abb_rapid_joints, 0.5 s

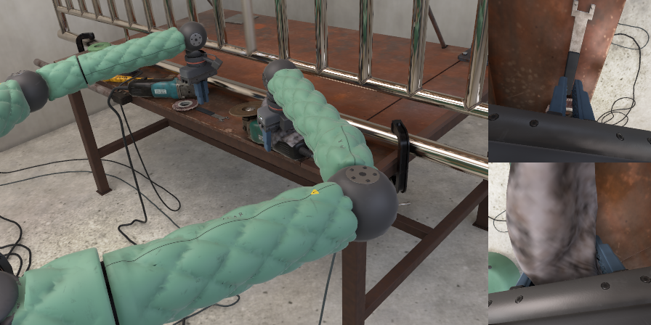R joints 87 21 -85 82 86 -79 -12, 901 66 37, 12 22 -97, 95 -30 5, 64. L joints 85 47 -78 71 83 -95 -69, 950 451 46, 0 0 -100, -100 5 0, 10. Torso joints 438. Camera 81 -756 678, 55 66 -51, 72 -68 -11
T_ROB_R: MoveAbsJ [86.7,20.6,-84.8,81.7,86.0,-78.7,-12.0], vmax, fine, tool0;
T_ROB_R: g_MoveTo 64.2;
T_ROB_L: MoveAbsJ [84.5,46.8,-78.1,70.9,83.4,-95.4,-69.4], vmax, fine, tool0;
T_ROB_L: g_MoveTo 10.0;
Set_torso [438.3];

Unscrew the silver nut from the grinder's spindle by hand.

T_ROB_R: MoveAbsJ [86.8,20.7,-84.8,81.8,85.7,-78.6,-11.8], vmax, fine, tool0;
T_ROB_R: g_MoveTo 54.2;
T_ROB_L: MoveAbsJ [87.2,44.8,-77.7,72.9,85.8,-97.3,-84.4], vmax, fine, tool0;
